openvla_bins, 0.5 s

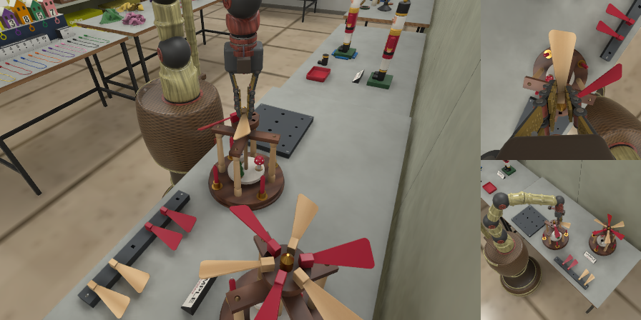R 11 -141 780, 2 73 68, -100 2 1, 15. Base. Camera 726, -3 -75 -66

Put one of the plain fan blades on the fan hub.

128 138 137 132 127 125 0 128 128 128
